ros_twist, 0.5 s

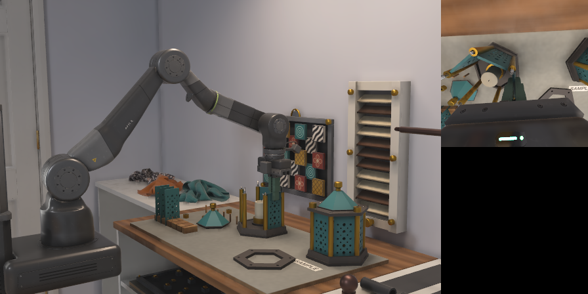R 672 -152 958, 0 0 -100, 6 -100 0, 3. Base. Camera -364 -1486 1325, 53 84 -12, 85 -53 -1

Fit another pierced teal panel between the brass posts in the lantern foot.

twist: {linear: {x: -0.001, y: 0.001, z: -0.011}, angular: {x: 0.00, y: 0.00, z: 0.00}}
gripper: {position: 0.022}
cmd_vel: {linear: {x: 0.000, y: 0.000}, angular: {z: 0.000}}
